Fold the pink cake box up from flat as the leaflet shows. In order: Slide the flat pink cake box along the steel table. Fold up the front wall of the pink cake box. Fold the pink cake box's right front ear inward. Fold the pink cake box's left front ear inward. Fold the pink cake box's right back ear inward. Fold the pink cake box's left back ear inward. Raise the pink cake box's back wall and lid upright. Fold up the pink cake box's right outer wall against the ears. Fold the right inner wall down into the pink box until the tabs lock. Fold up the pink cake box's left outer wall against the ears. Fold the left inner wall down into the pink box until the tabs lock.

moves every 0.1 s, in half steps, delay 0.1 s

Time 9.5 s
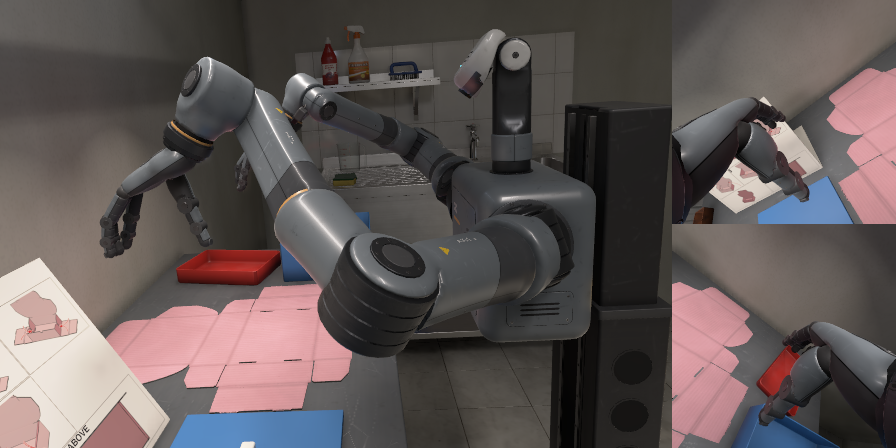C514 R459551558501600500400501505096t517487622i529606624m506607625r482607621e554542599 L437548434500600500600500494096t517513622i529394623m506393625r482393621e506546369

hold
B495500500
B483500500
B468500500
B456500500
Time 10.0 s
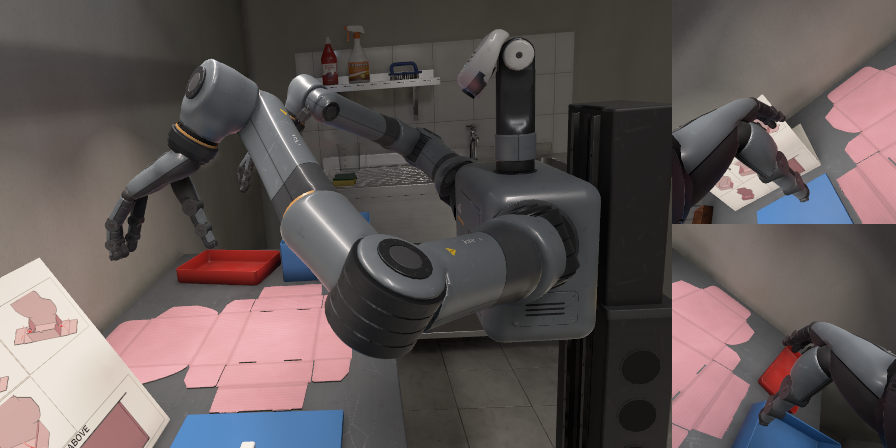C514 R462552558502600500400502505096t517487622i529606623m506607625r482607621e557542599 L440549434501600500600499494096t517513622i529394623m506393625r482393621e509546369

B448500500
B445500500
B449500500
B459500500
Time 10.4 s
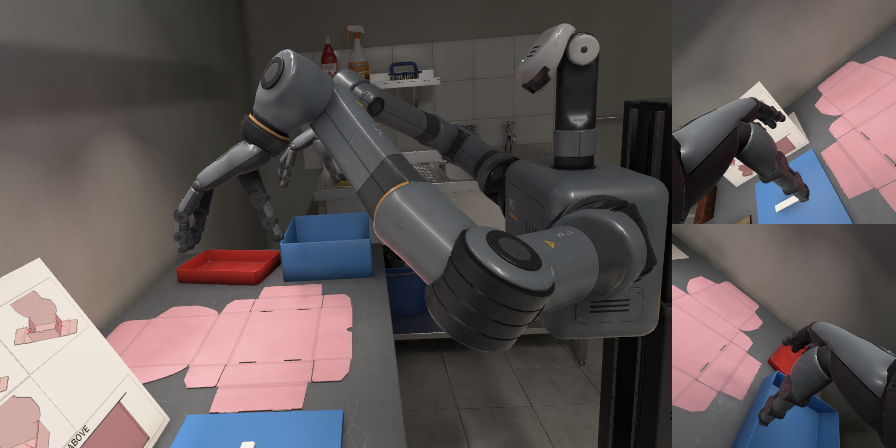C514 R487550556500600500400500505096t517487622i529606623m506607625r482607621e578542598 L465548433500600500600500494096t517513622i529394623m506393625r482393621e531546367

B472500500
B488500500
hold
hold
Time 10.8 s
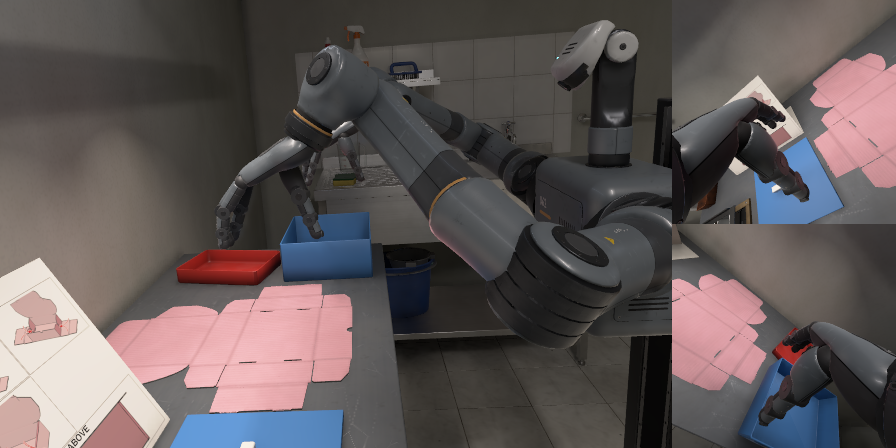C514 R498550556500600500400500505096t517487622i529606623m506607625r482607621e592542597 L476547432499600500600501494096t517513622i529394623m506393625r482393621e544546367

R496500499 L496500499 B499500500
R506488499e500492500 L506488499e500492500
R507478500e503480500 L507476500e500480500
R502470501e503470500 L502470501e500470500
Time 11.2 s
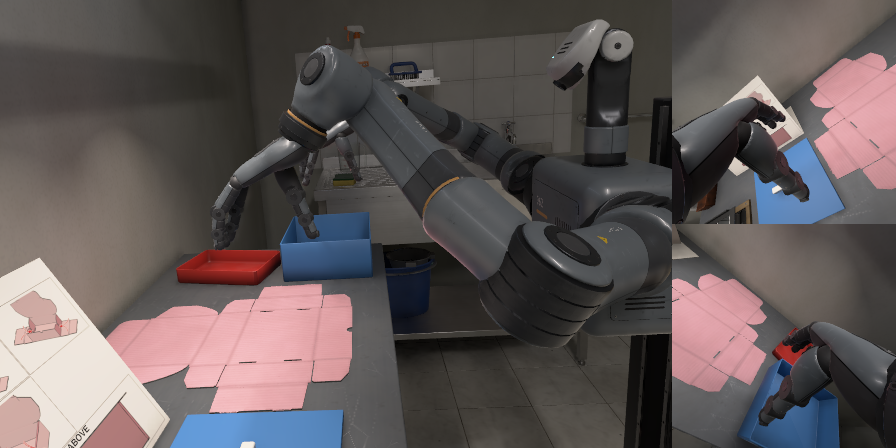C514 R497549556501600500400501505096t517487622i529606623m506607625r482607621e591542597 L475546432500600500600500494096t517513622i529394623m506393625r482393621e544546367

R496466499e497468500 L496466499e500466500
R497456500e494464501 L497456500e499460502
R500448500e496458499 L503450500e498456503
R503456500e498462499 L503456500e500460500
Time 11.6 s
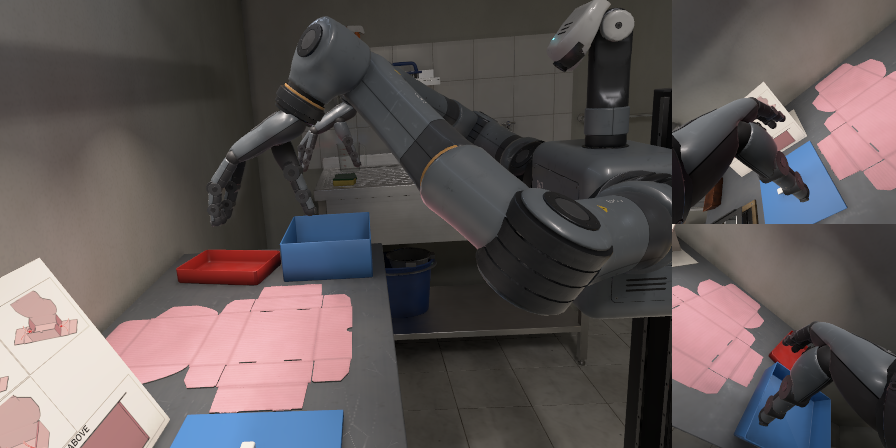C514 R497540556501600500400501505096t517487622i529606623m506607625r482607621e591535597 L474538432500600500600500494096t517513622i529394623m506393625r482393621e544538367

R503466500e500468500 L501466498e500466500
R500470500e502468501 L500468500e500468500
R498468499e502464501 L499468502e500466500
R500462500e500462500 L500462500e500462500
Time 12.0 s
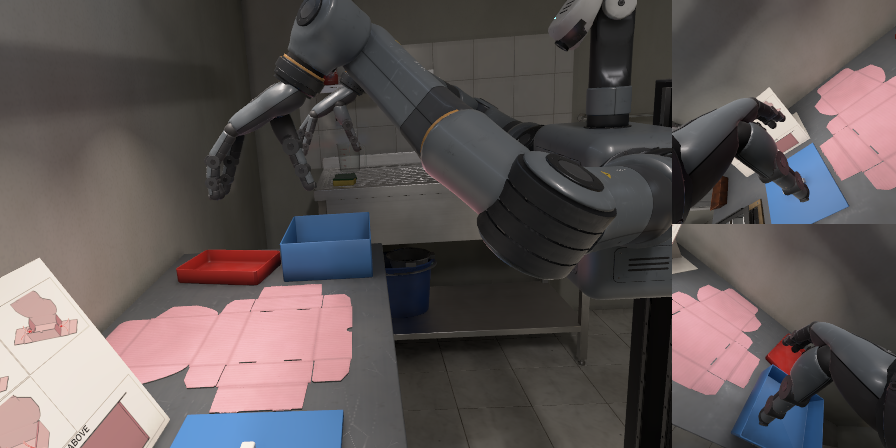C514 R497532556501600500400501505096t517487622i529606623m506607625r482607621e591527597 L475529432500600500600500494096t517513622i529394623m506393625r482393621e544530367

R501462498e500462500 L501462498e501462498
R501460498e500462500 L501460498e500460500
R500460500e500462500 L500462500e500462500
R499462502e502462501 L500462500e500462500
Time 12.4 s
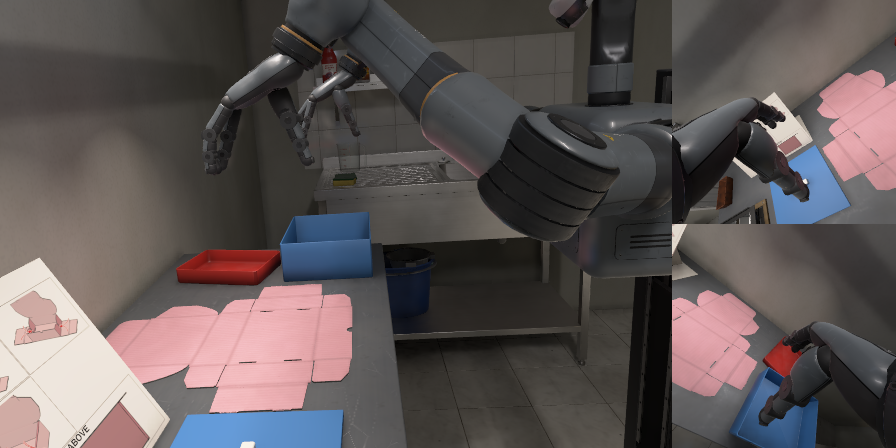C514 R497523556501600500400501505096t517487622i529606623m506607625r482607621e591518597 L475521432500600500600500494096t517513622i529394623m506393625r482393621e544521367

R500462500e502460501 L500460500e500460500
R501458498e502456501 L500458500e500458500
R500454500e500456500 L500456500e500456500
R500456500e500458500 L502456501e500456500
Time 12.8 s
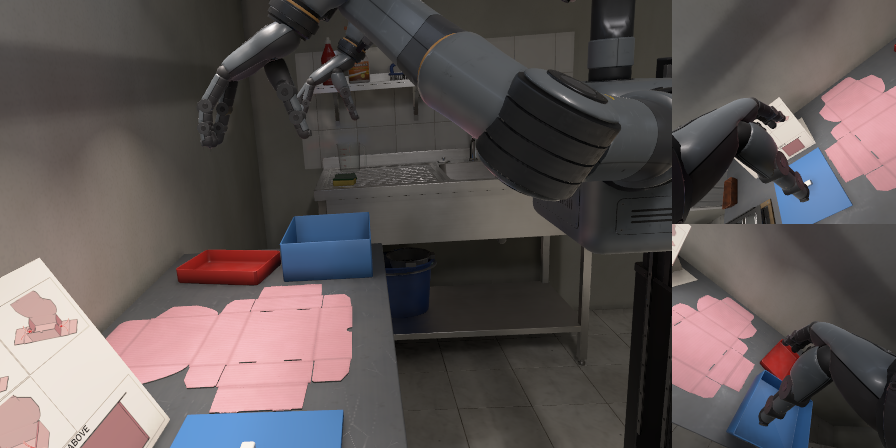C514 R497515556501600500400501505096t517487622i529606623m506607625r482607621e591509597 L475512432500600500600500494096t517513622i529394623m506393625r482393621e544512367

R500460500e503458500 L500458500e500458500
R500464500e503462500 L500462500e500462500
R500468500e502468501 L500468500e501468498
R500464500e500466500 L500464500e500464500
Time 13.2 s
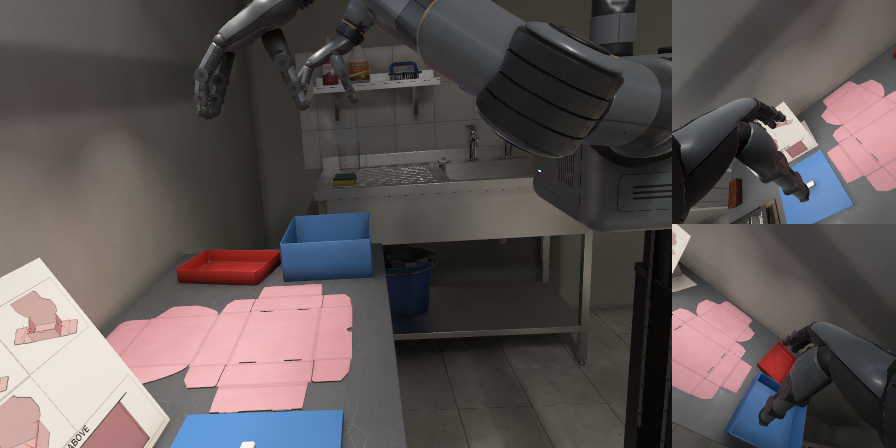C514 R497506556501600500400501505096t517487622i529606623m506607625r482607621e591500597 L475503432500600500600500494096t517513622i529394623m506393625r482393621e544503367

R500466500e500466500 L500466500e500466500
R502464501e502466501 L501466498e500466500
R501466498e504462501 L500468500e501466498
R501472498e504464501 L500472500e502468497
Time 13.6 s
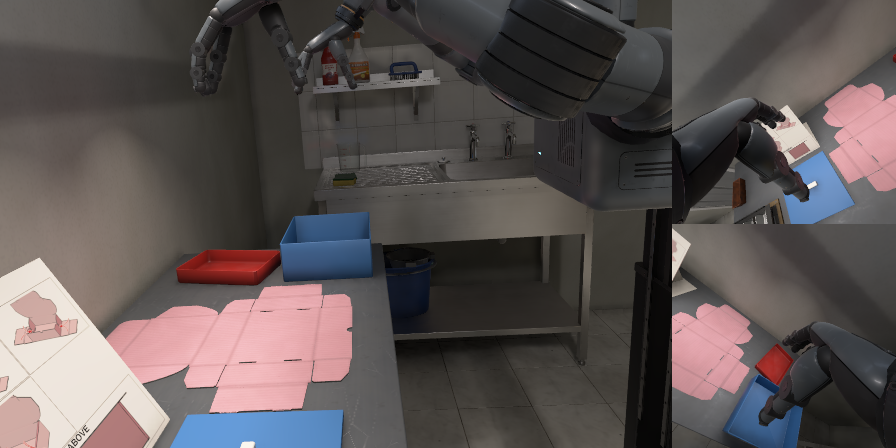C514 R497498556501600500400501505096t517487622i529606623m506607625r482607621e591492597 L475495432500600500600500494096t517513622i529394623m506393625r482393621e544496367

R500482500e506472502 L501482498e502476497
R500492500 L500492500
hold
hold
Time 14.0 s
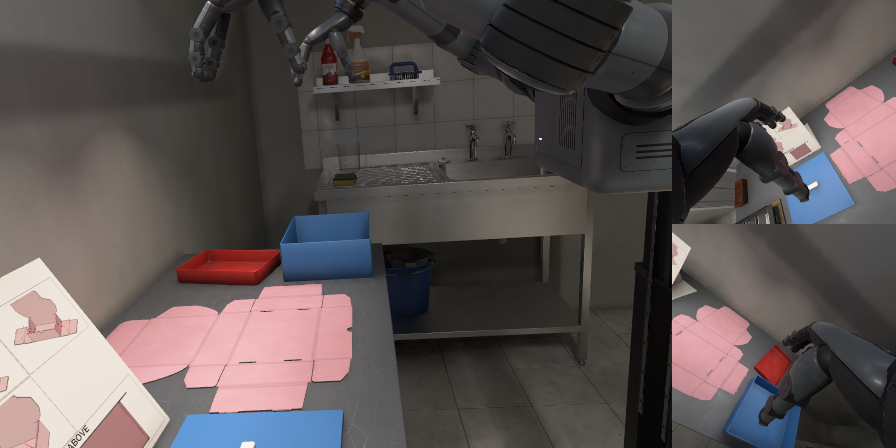C514 R497495556501600500400501505096t517487622i529606623m506607625r482607621e592486597 L475492432500600500600500494096t517513622i529394623m506393625r482393621e544491367

hold
hold
L503498500
Lm500505500r500501500
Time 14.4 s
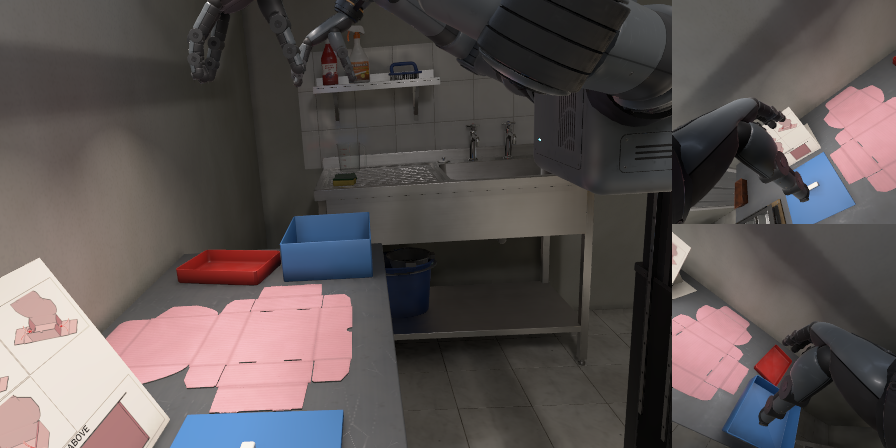C514 R497495556501600500400501505096t517487622i529606623m506607625r482607621e592486597 L474492432500600500600500494096t517513622i529394623m506393625r482393621e544491367

Lm500529496r502518501
Lm500553478r504547491
Li500501500m500554461r505563462
Lm500533456r503547446
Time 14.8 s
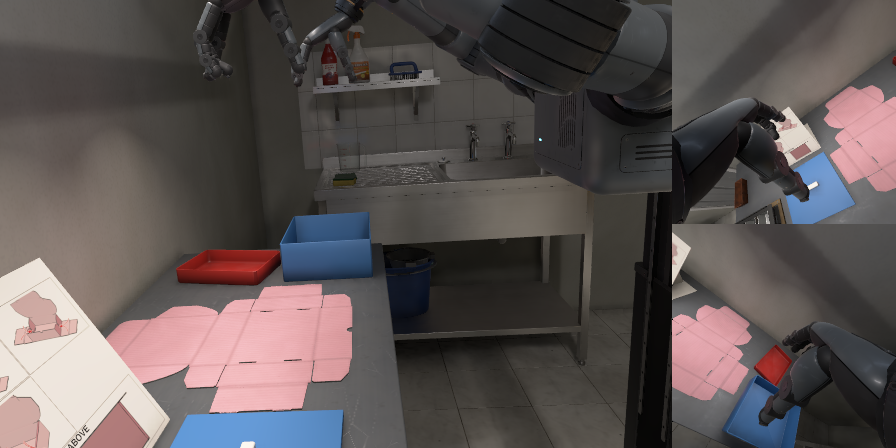C514 R497495556501600500400501505096t517487622i529606623m506607625r482607621e592486597 L475492432500600500600500494082t517513622i529394623m506434613r485426618e544491367

Lm500512470
Lm500503487
Lm500501496r500500494
hold
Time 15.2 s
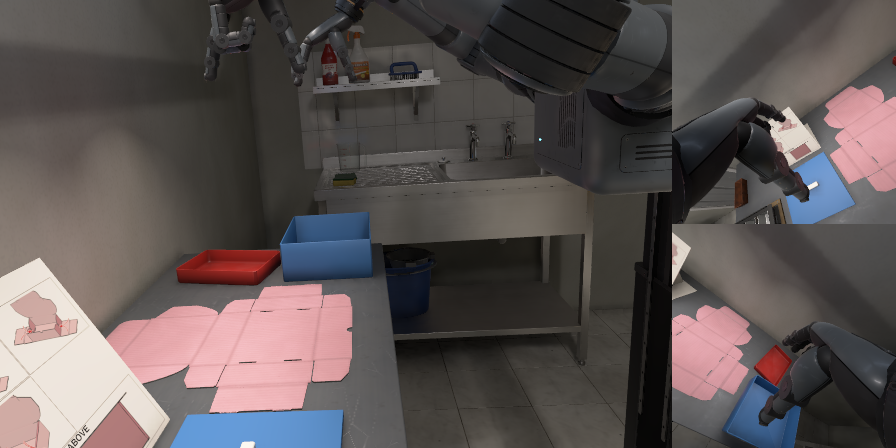C514 R497495556501600500400501505096t517487622i529606623m506607625r482607621e592486597 L475492432500600500600500494071t517513622i529395624m506456576r487460568e544491367

Rm500495500r500499500
Rm500471496r502482501
Rm500446478r504452490
Ri500499500m500446461r505437462
Rm500467456r503455450
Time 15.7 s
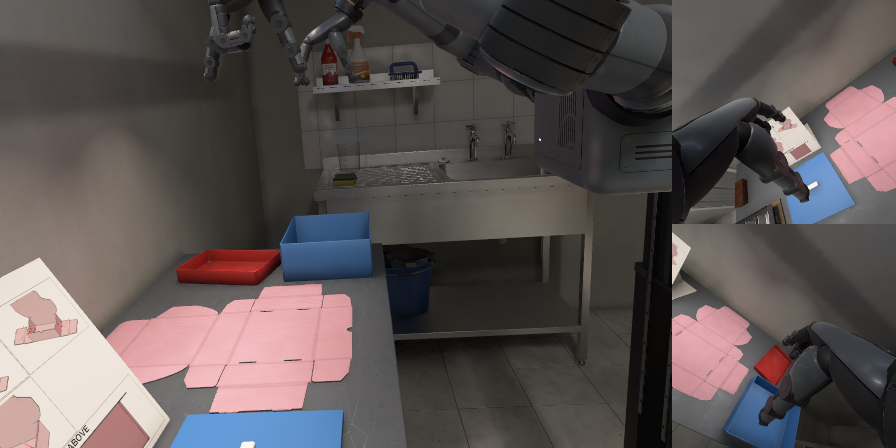C514 R497495556501600500400501505088t517487622i529606623m506577620r484586622e592486597 L475492432500600500600500494071t517513622i529395624m506456575r487460567e544491367

Rm500488470r501481461
Rm500499488r500497479
Rm500499496r500500492
R498502499t500502501i499494502r500500495 L499502502t500498501i499506502
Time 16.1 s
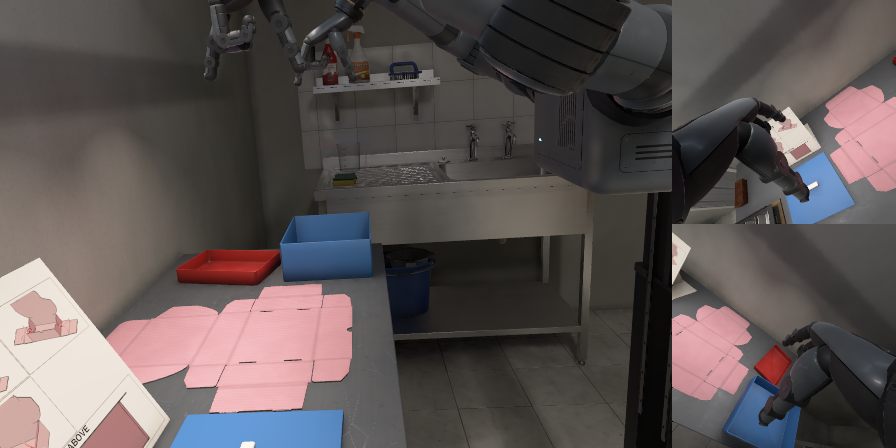C514 R497495556501600500400501505071t517487622i529605624m506544576r487541572e592486597 L475492432500600500600500494071t517513622i529395624m506456575r487460567e544491367

R485516496t500507502i499487502r500500498 L496520509t500493502i499513502
R469536494500498497500t500511502i499485501 L491542518500502497500t500489502i499515501
R450558490t500510501 L484566528t500490501
R437574488500498497500t500510500i500498499 L478584536500502497500t500490500i500502499
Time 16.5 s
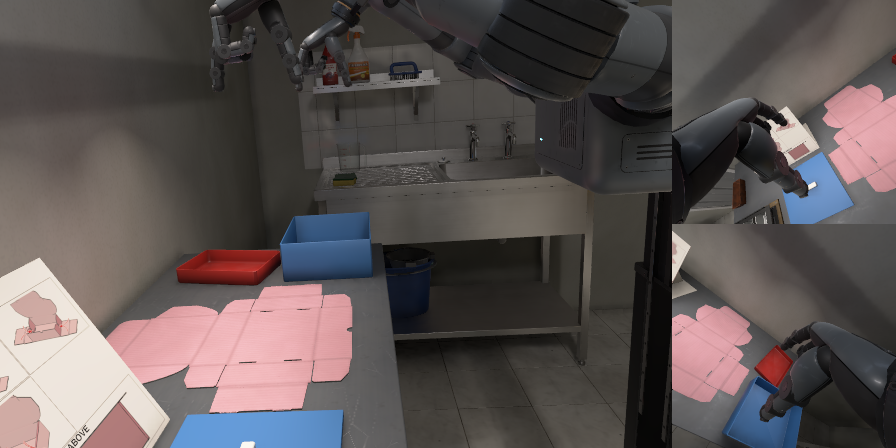C514 R494499555502600500400502504059t517493624i528593626m506544575r487540567e588489597 L474497434501600499600499493059t517507624i528407626m506456575r487460567e543493367

R435582486500498497500t500503500i500499500 L476594535500502497500t500497500i500501500
R440584487501498498500t500504500 L477594530500502497500t500496500
R446586489501498498500i500496500 L478592523500502497500i500504500
R449588492501498498500t500501500i500499500 L477594518500502497500t500499500i500501500e497536508
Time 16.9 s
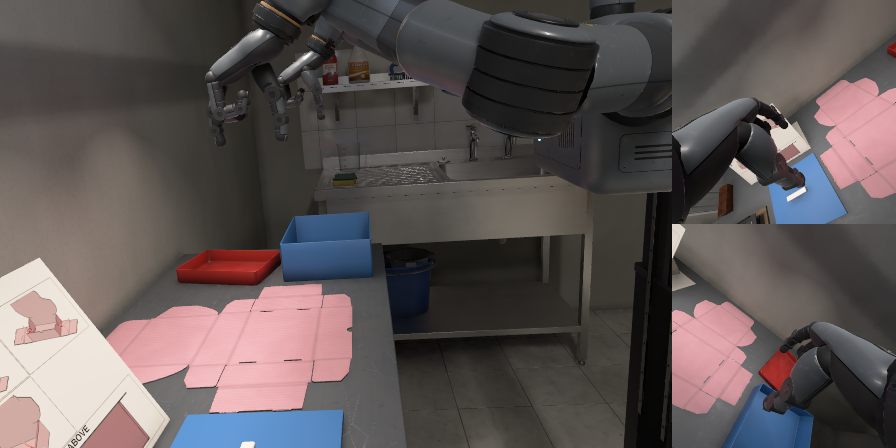C514 R480516552504600500400504503049t517501624i527589625m506544575r487540567e577500594 L469516441503600499600497492049t517499624i527411625m506456575r487460567e540501370

R454592495500498497500t500502500i500498500 L475596514501502498500t500498500i500502500e496532509
R457596498t500501500i500502500 L472598511501502498500t499499500i500498500
R461598498501498498500 L470598507500502497500
R463598500501498498500 L469596504500502497500
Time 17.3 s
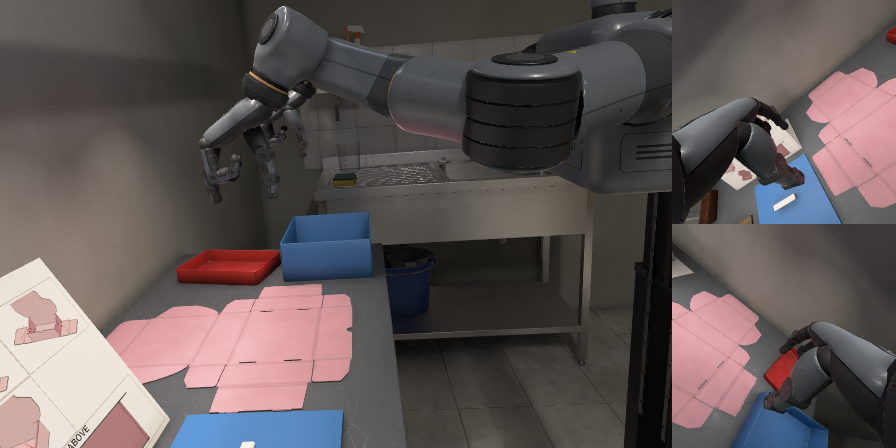C514 R470536551506600500400506501046t517503624i527587625m506544575r487540567e570509591 L464537445506600499599494490046t517497624i527413625m506456575r487460567e539509372

R467598500498498499500 L472596501500502497500
R469598502498498499500 L472596501
R472600504501498498500 L472598501501502498500
R473600502501498498500 L473598500501502498500e497532520
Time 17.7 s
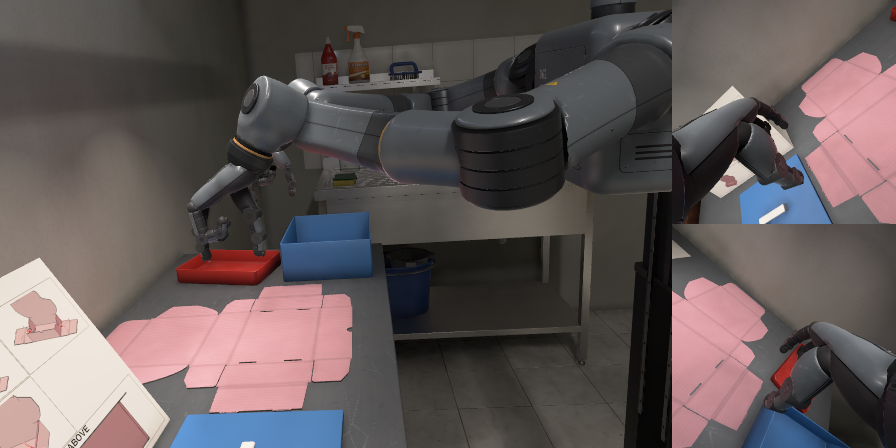C514 R462557550508600500400508499046t517504624i527589625m506544575r487540567e565519586 L457559445508600498599492489047t516496624i527411625m506456575r487460567e538518376

R476600502500498497500 L476598499498502499500e496528522
R478602503 L477598498498502499500
R482602504501498498500 L482598497501502498500
R489602504501498498500 L488598496501502498500
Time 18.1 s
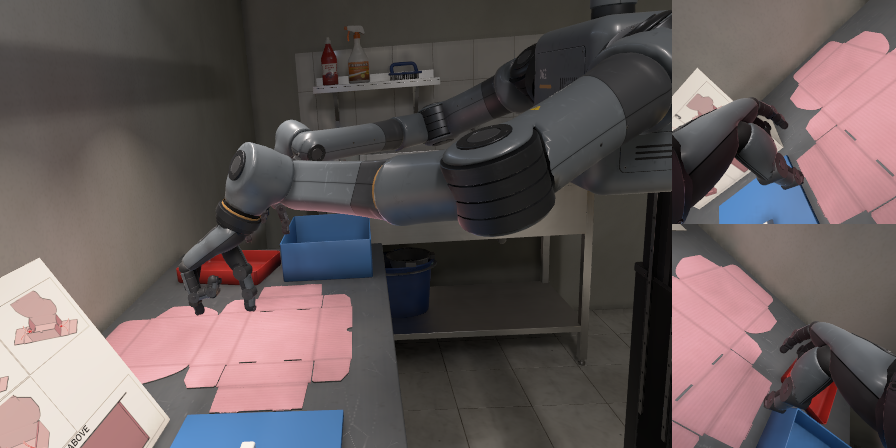C514 R456579551511599500401511498046t517504624i527589625m506544575r487540567e562527580 L452581445510599498599489487047t516496624i527411625m506456575r487460567e537525382

R495596504500498497500 L494594495500502497500
R498588506e491524476 L496586495500502497500
R499568504501498498500 L498566496501502498500
R500544503501498498500 L500544497500502500500
